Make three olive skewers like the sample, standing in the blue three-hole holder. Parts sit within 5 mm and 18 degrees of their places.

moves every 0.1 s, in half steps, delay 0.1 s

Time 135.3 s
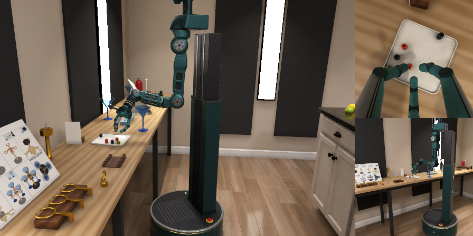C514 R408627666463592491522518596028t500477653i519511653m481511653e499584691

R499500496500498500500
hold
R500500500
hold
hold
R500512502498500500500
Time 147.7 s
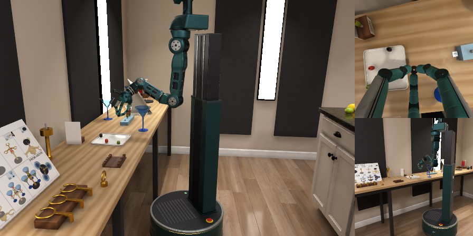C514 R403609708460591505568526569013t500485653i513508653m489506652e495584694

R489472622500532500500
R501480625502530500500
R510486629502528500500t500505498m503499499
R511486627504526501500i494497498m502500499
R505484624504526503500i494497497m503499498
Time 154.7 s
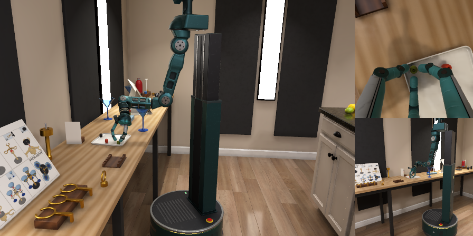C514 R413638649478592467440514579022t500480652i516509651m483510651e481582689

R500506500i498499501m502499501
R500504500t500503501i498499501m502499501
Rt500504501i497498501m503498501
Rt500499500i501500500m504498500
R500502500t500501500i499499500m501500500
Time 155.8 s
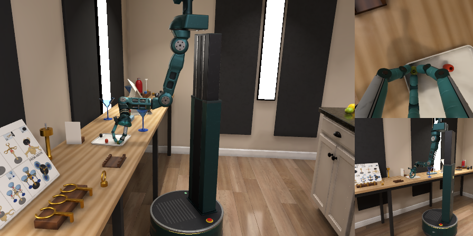C514 R413638649478592467440514579015t500484653i513508653m487508652e481582689

R496428528496512501500
R494430558498524500500i496497498
R492438586501534496500t500504498i495497498m504498498
R491446606503544496500i495496497
R488448613503550496500t500505498i494496497m505497498
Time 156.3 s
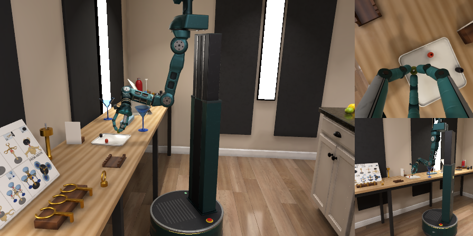C514 R412621660473592470453515587015t500484653i513508653m487508652e484583691

R488452615503552496500i494496497
R488454615505554497500t500505498
R486456617506556497500
R482458617506556497500
R478458618505556497500
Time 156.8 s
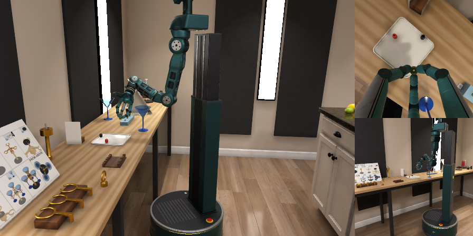C514 R409609691466593487499513599014t500485653i513508652m487508652e486583696

R475462620504556499500
R481472623504556501500
R490484628504556501500
R494492628504554503500
R494496628503552505500
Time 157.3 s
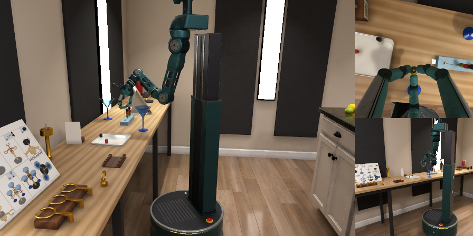C514 R405600724466594507547511587014t500485653i513508652m487508652e481581704

R491498624503550506500
R488500615503548506500
R489510593501538506500
R493524568502528502500
R497534538502516500500
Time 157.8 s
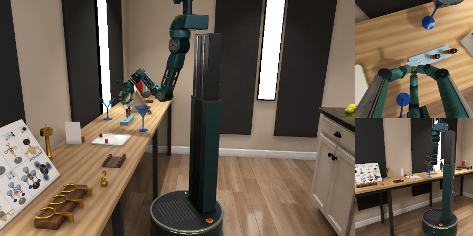C514 R403600755468592522579513560014t500485653i513508652m487508652e479579712

R498534514502508500500
R500522502t500504498i496497498m504498498
Ri497497498m503498498
Ri497497498
Ri496497498
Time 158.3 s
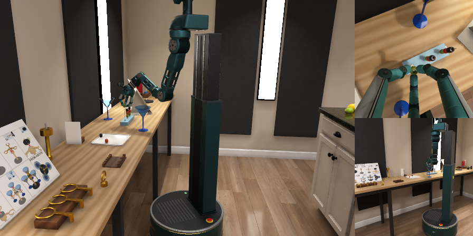C514 R403607760470592525584513553014t500485653i513508652m487508652e479579712

R500502500i496497498
R500510498498500502500
R502518498
R502526500
R502532500
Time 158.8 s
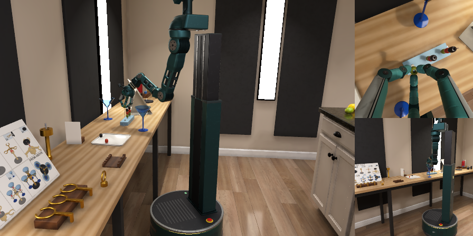C514 R403608760469592525584514553014t500485653i514508652m487508652e480579712

R502542500
R500554500
R500566500
R500570500t500503499i497497499m502499499
R500558500t500501500i499499500m501500500
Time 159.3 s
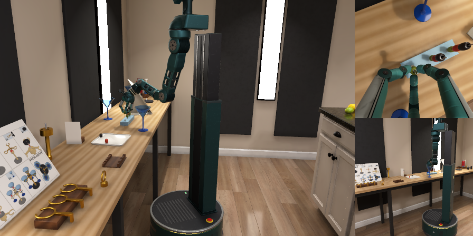C514 R403621760469592524584514553014t500485653i514508652m487508652e482580710

R500540498t500499500i501500500m499500500
R500520498t500499500i501501500m499501500
Rt500498500i502501500m498501500
Rt500497500i502501500m498501500
Rt500496500i504502500m497502500
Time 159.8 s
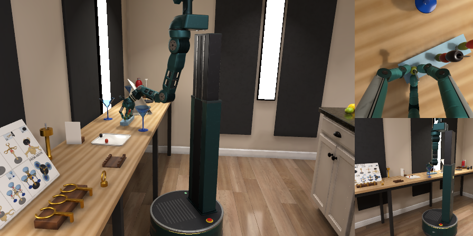C514 R403630760469592525584514553018t500483653i515509653m485508652e483580709

hold
R500492500m498501500
R500478500t500499499m498501500
R500454500
R500422500
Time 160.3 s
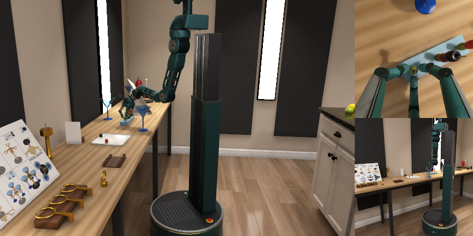C514 R403628760469592525584514553026t500479653i519511653m482510652e483580709

R498402498500498500500t500499500m499501500
R499402492502498502500
R498422473502494502500
R496454445500488500500
R489486416496480497500
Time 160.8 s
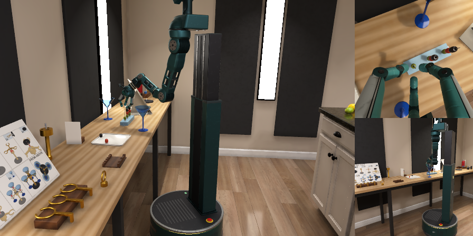C514 R403606758467591525582514555028t500478652i519511653m481511652e481580711

R485512393494474497500
R482524378496472499500
R483530373496470501500
R489530373496470501500
R499528375498470502500
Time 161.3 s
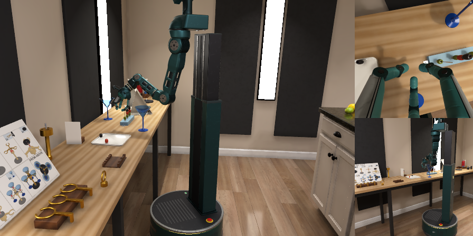C514 R398609727464592513566516573028t500478652i519511653m481511652e485582700

R503526377497472504500
R501526377495472503500
R497528378495470503500
R493532378495470503500
R491534378496470501500
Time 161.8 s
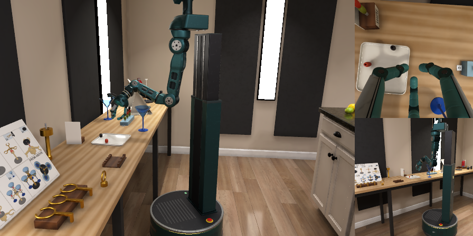C514 R398615697460592503547518586028t500478652i519511653m481511652e490584694

R491534378496470501500
R490532382496472501500
R493530390498474502500
R494526410498478502500
R494520439498486502500
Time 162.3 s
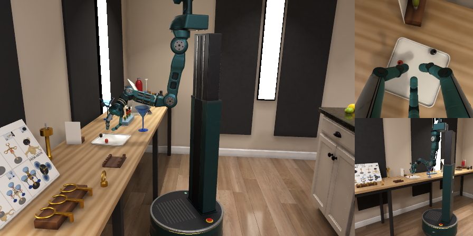C514 R395625663460591490521520596028t500478652i519511653m481511652e487583690

R497512465498492500500
R498504486
hold
hold
hold
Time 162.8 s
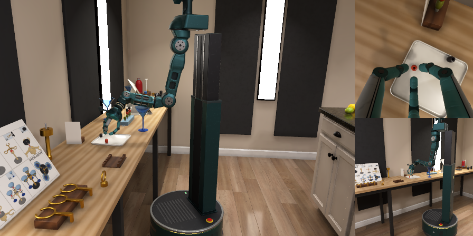C514 R394627656460591487516521596028t500478652i519511653m481511652e486583689

R500500500
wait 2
R498512500
R498526502500500502500
R498538502
R500542500t500502500i498499499m502499500
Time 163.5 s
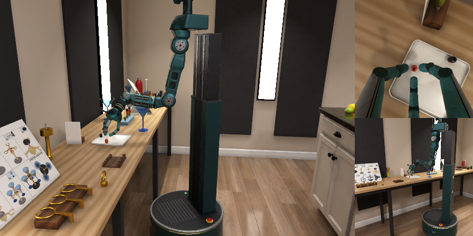C514 R394630656460591487516521596028t500478652i519511653m481511652e486583689

R500536500t500503499i495497498m504498499
R500528500t500502500i497498499m502499500
R500516500t500504500i496498500m504498500
R500506500i497498501
R500502500t500504500m504498500
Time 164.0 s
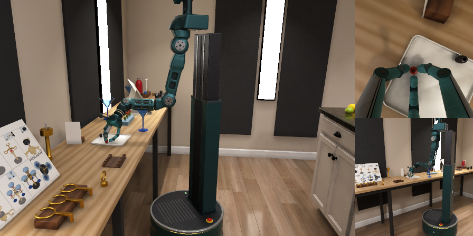C514 R394638656460591487516521596021t500481652i515509652m483510652e485583689

R500502500t500504500i496498500m504498500
R500502500t500504500i498499500m504498500
Rt500502499i496498498m503498498
Rt500503498i493496496m505497497
hold
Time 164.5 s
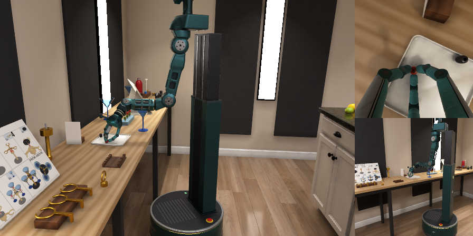C514 R394638656459590487516522596014t500484653i513507653m487508652e485583689

Ri495497497
hold
R500492500
R500476500
R499454508500502502500
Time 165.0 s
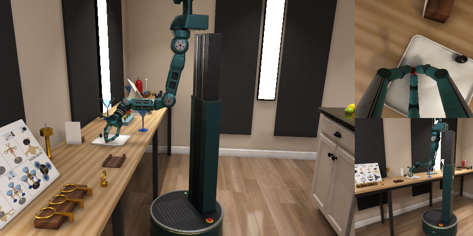C514 R394637656460591487516521596013t500485652i512507652m487507652e485583689

R501432520498504502500
R503424549498510502500
R507432584500520500500
R509444608502526498500
R510452618502530498500
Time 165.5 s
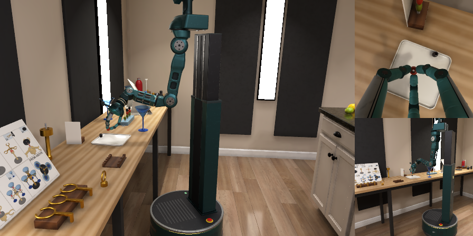C514 R395619672457590491528522593013t500485652i512507652m487507652e490584691

R509456622502530498500
R509458624502532498500
R509460624500532498500
R509464626500532498500
R509468626502532498500
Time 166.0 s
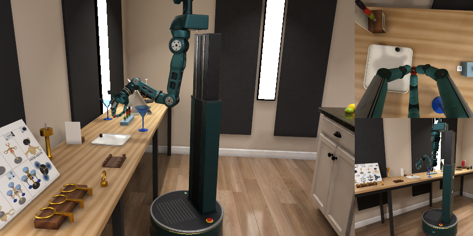C514 R398609702458591502551522583013t500485652i512507652m487507652e490584694

R507470628502532498500
R508474628502532500500
R508476630502532500500
R508480628502532500500
R508482628502532500500
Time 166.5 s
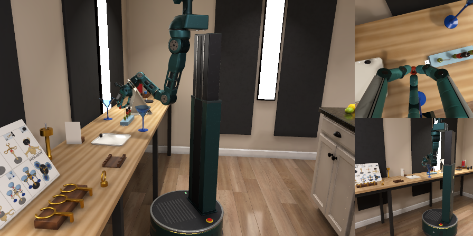C514 R401602736460591514572521566013t500485652i512507652m487507652e485582702

R508494614502528500500
R507508592502522500500
R504524559500514500500
R502532529500508500500
R501528508
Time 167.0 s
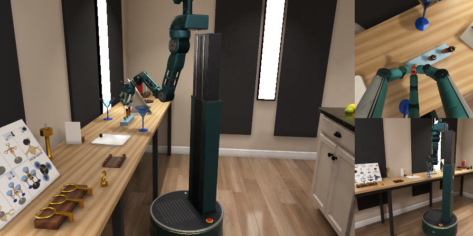C514 R403605760464591522584522550013t500485652i512507652m487507652e482579712

hold
R500504500i496497498
hold
hold
R500510500
R500520500
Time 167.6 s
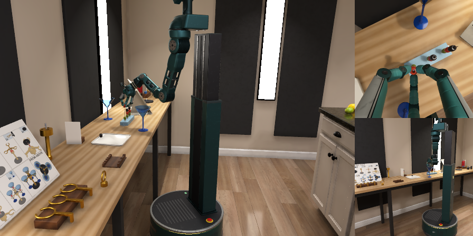C514 R403607761464591522584521550013t500485652i512507652m487507652e482580711

R500528500
R500534500
R502550500
R502562500i497498499m503497498
R500556500t500501500i499499500m501499500
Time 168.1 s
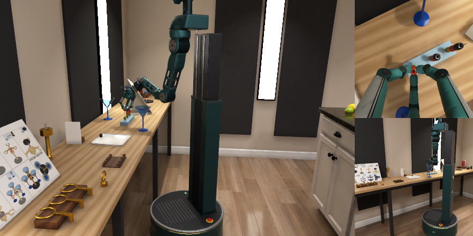C514 R403615761464591522584521550013t500485652i512507652m487507652e483580710

R500542500t500499500i501500500m499500500
R500522500t500498500m499501500
R500508500t500498500i502501500m498501500
Rt500497500i502501500m498501500
Rt500496500i504502500m497502500
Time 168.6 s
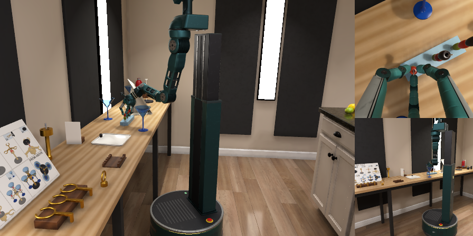C514 R403624761464591522584521550017t500483652i514508653m486508652e484581709

Rt500498500i504502500
R500492500t500499500m498501500
R500478500t500499500m498501500
R500452500
R500422500
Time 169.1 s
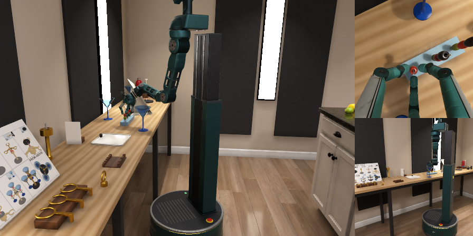C514 R403621761464591522584521550025t500479652i518510653m482510652e484581709

R497412492t500499500i501501500m499501500
R491426475502496500500
R485456447502488498500
R477490418500482498500
R470514397498478498500
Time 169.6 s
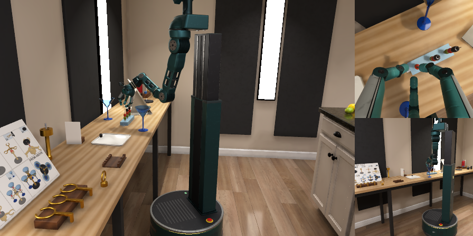C514 R402605756463590522582521553027t500478652i519511653m481511652e482580710

R466528384498474498500
R464534382498472500500
R464536382498470500500
R464538382498470502500
R464540384498472502500
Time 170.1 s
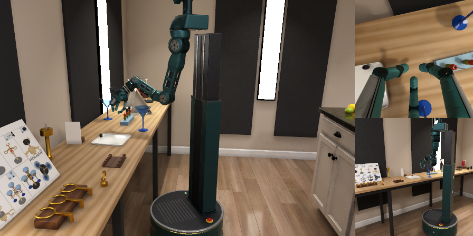C514 R392611726461591513568520570028t500478652i519511653m481511652e483582701

R466542384500472502500
R466542384500472502500
R467540388498474502500
R470538397498476500500
R476532414500480500500
